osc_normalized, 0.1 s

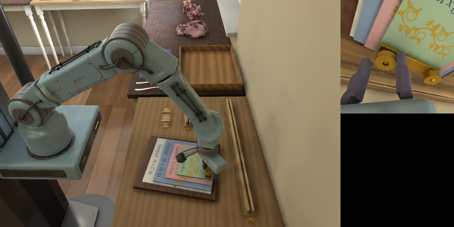R 613 -62 69, 0 0 -100, -56 83 -1, 39. Base. Camera 544 -650 819, -6 75 -65, 100 4 -4

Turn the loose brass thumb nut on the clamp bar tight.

[-0.017, -0.021, -0.004, 0.000, 0.004, 0.334, -0.09, 0.000, 0.000, 0.000]
